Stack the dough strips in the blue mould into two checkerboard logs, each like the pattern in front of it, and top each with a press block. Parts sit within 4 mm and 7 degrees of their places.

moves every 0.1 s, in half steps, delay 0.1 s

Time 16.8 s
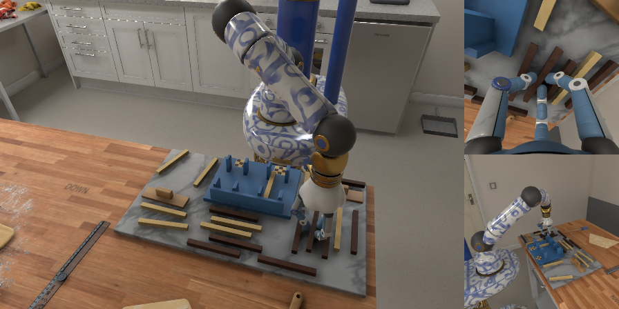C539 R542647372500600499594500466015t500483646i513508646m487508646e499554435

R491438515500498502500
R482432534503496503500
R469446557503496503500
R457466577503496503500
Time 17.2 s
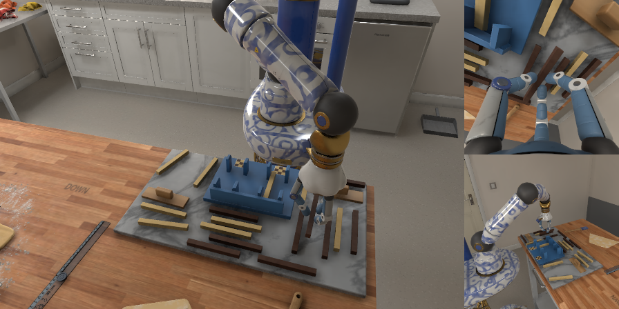C539 R540635375499600499594501467015t500483646i513508646m487508646e498548441

R450484589503498503500
R450496589503498505500t500503500i501498500m500498500e490456583
R459500576503496505500e497466571
R469500557e499478552
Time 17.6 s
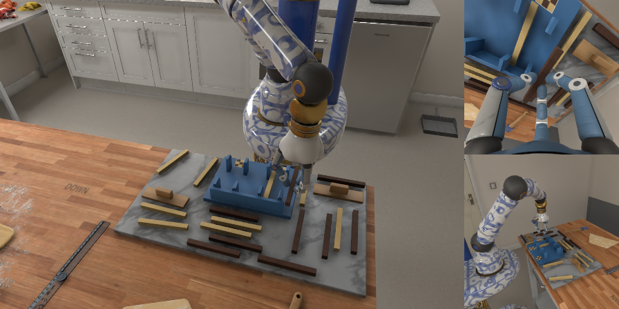C539 R530631392496600500595504469015t500483646i513508646m487508646e495538458

R483502531
hold
R500500500
hold
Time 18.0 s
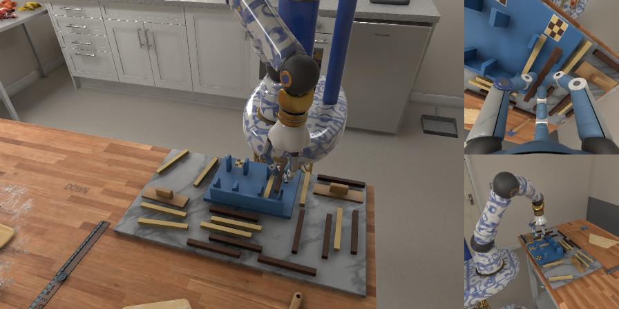C539 R526631400494600501595506471015t500483647i513507646m488508646e495535465

hold
hold
R498508500500502500500
R498518500498504500500
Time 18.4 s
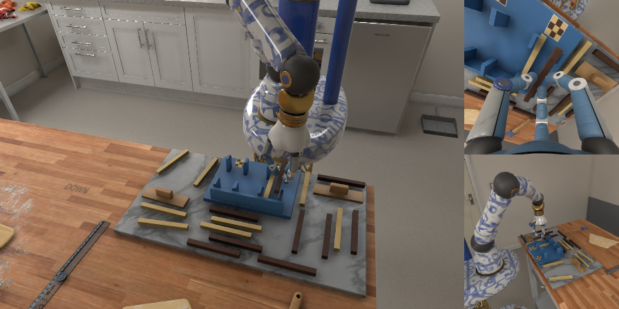C539 R526631400494600501595506471015t500483647i513507646m488508646e495535465

R498532500
R500544502
R502544500
R500536500
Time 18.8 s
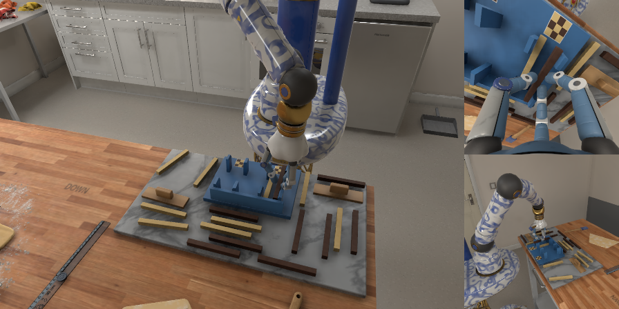C539 R526639400494600500595506469015t500483647i513507646m488508646e494537463

R500524500
R500514502t500501499i500499500
R502506500m500499500
Rt500499500i501500500m499500500
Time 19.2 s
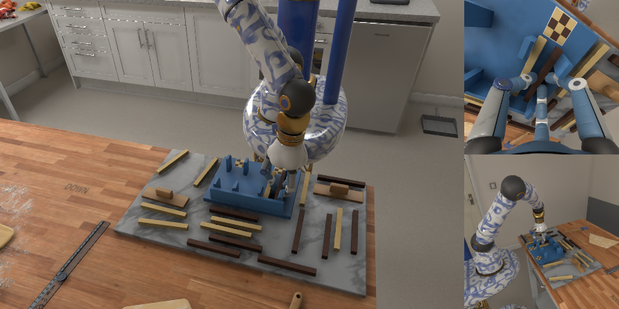C539 R526644400494600500595506469015t500483647i513507646m488508646e493539460

R502498500t500499500i501501500m499501500
Rt500498500i502501500m498501500
Rt500498500i503502500m497502500
Rt500497500i503502500m497502500
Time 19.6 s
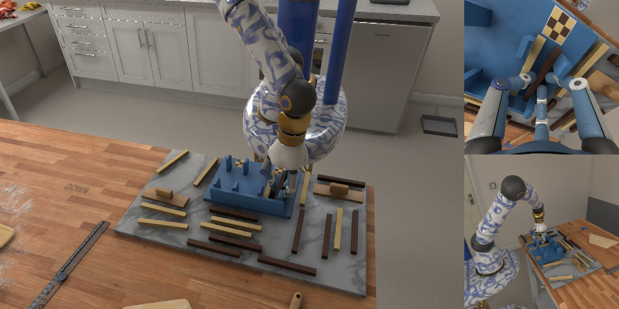C539 R526644400494600500595506469018t500481647i514508646m486508646e493539459

Rt500497500
Rt500497500
R500500500t500497500
Rt500497501
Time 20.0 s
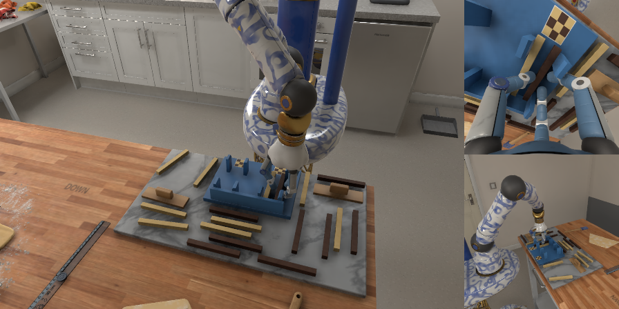C539 R526644400494600500595506469023t500480646i517510646m484510646e493539459

R500498500t500497501
R500490498
R503484497
R515480494499500496500
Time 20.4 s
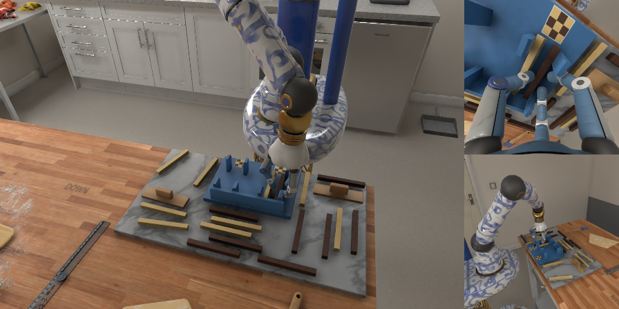C539 R527642400494600500595506469025t500477647i517510646m484510646e493538460

R525482492499500494500t500501500i501500500m499500500
R529492491498498492500t500502500
R529504493498498490500
R517516496m499500500
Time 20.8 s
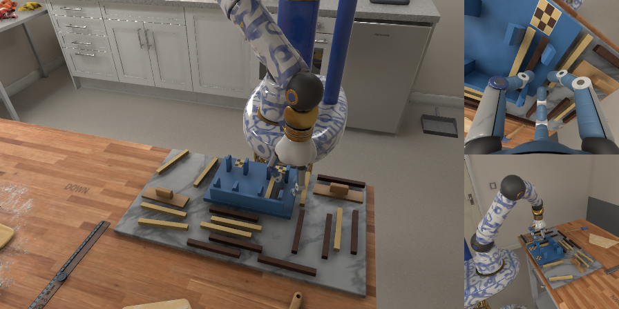C539 R532640398499600499595501470025t500478647i518510646m483510646e494538459

R506524499499498496500
R496518501
R490506502
R487500505
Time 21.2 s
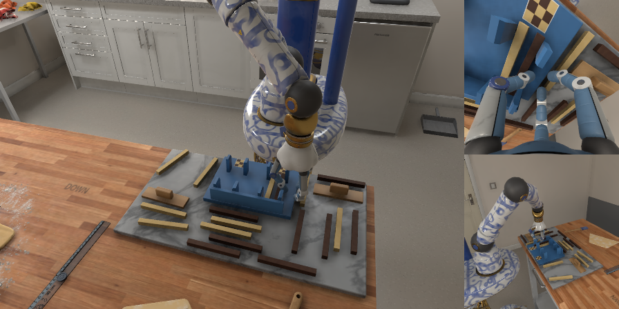C539 R533644398501600498596498471025t500479647i518510646m482510646e492541457

R487498505
R486498503
R488500503
R492500502
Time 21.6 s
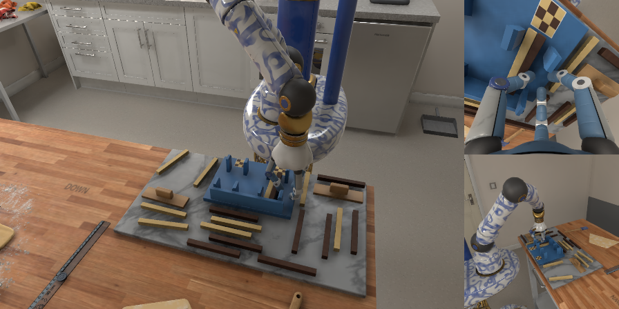C539 R530643399501600498596498471025t500479647i518510646m482510646e491540459

hold
hold
hold
R500474500
R495448497t500498499i502502500m498501500
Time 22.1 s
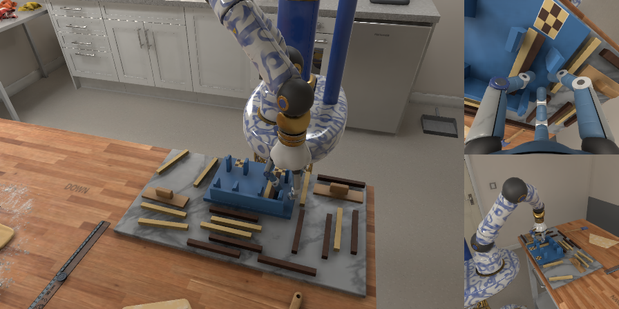C539 R529643399501600498596498471025t500479647i518510646m482510646e490540460

R480438493500502500500
R462442487500506500500t500499500
R437460479502520500500
R415482474502536500500
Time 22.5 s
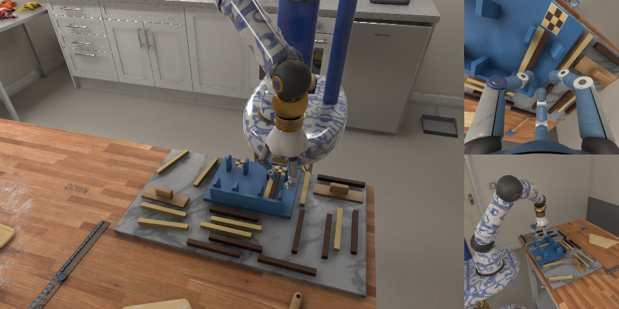C539 R525632397501600498595498469029t500478646i519511646m481511646e490538466

R401496469502550500500
R395500467500560502500
R393500467500564502500
R393500467500564502500
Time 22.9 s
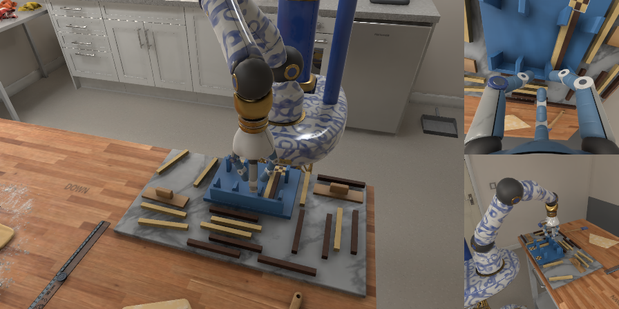C539 R505629391501600499579498439029t500478647i520512646m480511646e487540467

R392502465500566502500e491518480
R392504465500566502500e489522474
R392506465501564504500
R393510467501564504500
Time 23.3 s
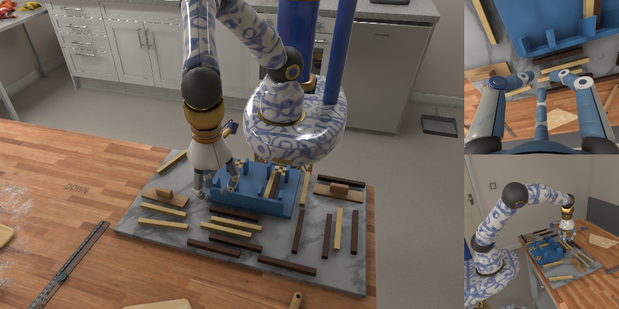C539 R482630384501600499541499409029t500478647i520512646m480511646e484544463

R397518466499562502500
R405528468499558502500e465558468
R431536478500546502500e465558476
R459540486500530502500e474544486
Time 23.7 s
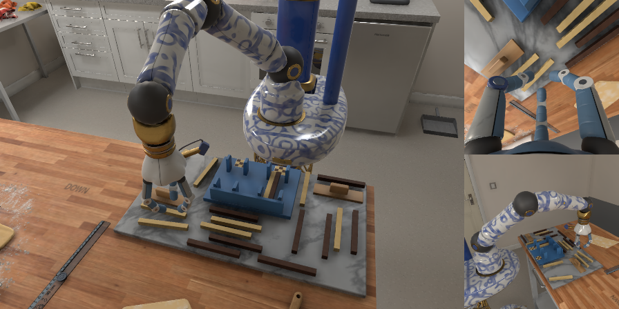C539 R460633378500600500497500400029t500478647i520512646m480511646e478554456

R483526492499516502500e486524493
Re496506499
hold
hold
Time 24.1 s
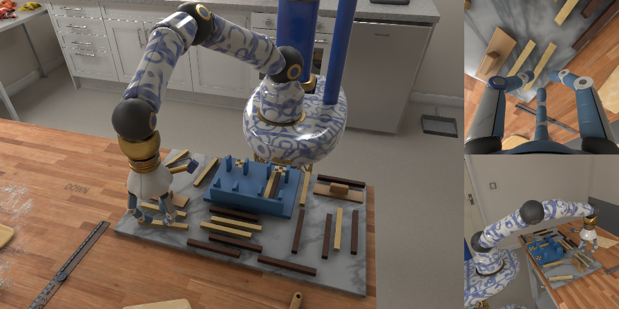C539 R454639376500600500482500402029t500478647i520512646m480511646e474561454

R499516502500500502500
R500530506
R501536504
R500532502t500503500i498499500m502499500
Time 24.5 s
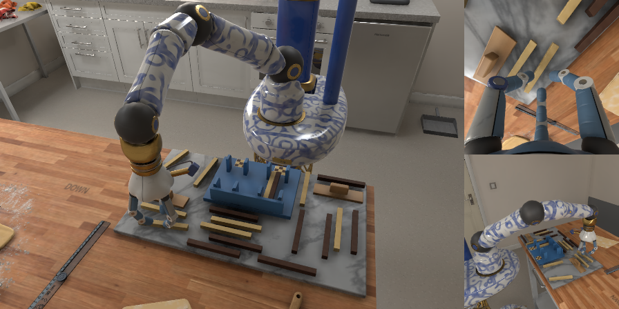C539 R454642376499600500482500402029t500478647i520512646m480511646e473561454

R500524500t500505500i496497500m504498500
R500512500t500505500
Rt500505500i496497500m504498500
Rt500501500i498499500m502499500
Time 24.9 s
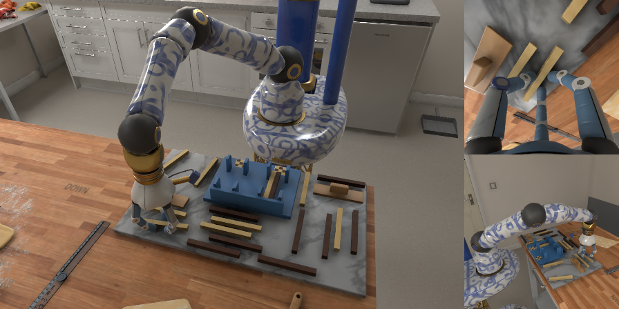C539 R454647377499600500482500402022t500482647i517510647m483510646e472563453

Rt500502499i498499499m502499499
hold
R500496500t500503499i497498499m503498499
R502476500
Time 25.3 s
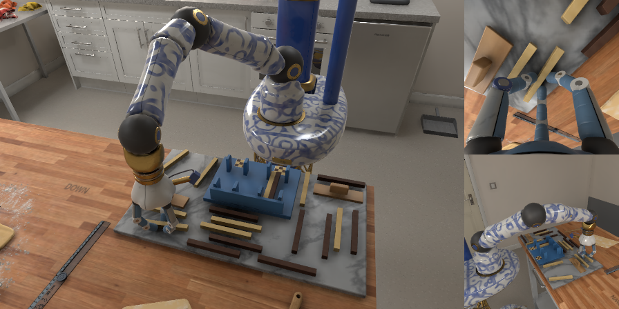C539 R454647377499600500482500402018t500483647i515509646m485509646e472563453

R504450501500496500500t500503499
R522434507500484500500m501499499
R545434515500472502500
R574448525500456502500
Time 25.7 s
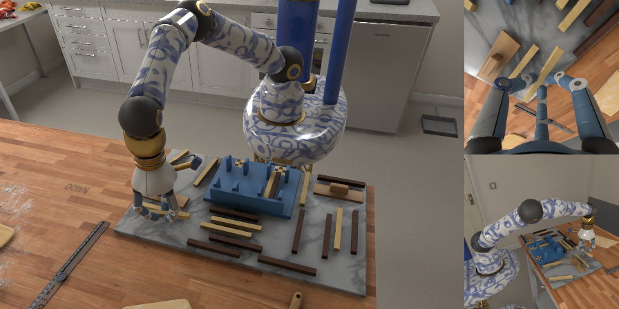C539 R457637377499600500490500401016t500484647i513508646m487509646e474559455

R595468534502444501500
R606488537504436499500
R611498538504434499500i500498499m500498500
R613500538502434500500e522468521
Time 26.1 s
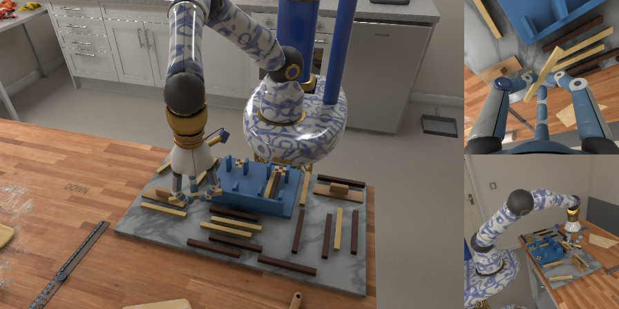C539 R481631385497600500537501407016t500484647i513508646m487509646e479548464

R613500538502434501500
R613500538504434501500
R613500538506434499500
R613500540506434499500
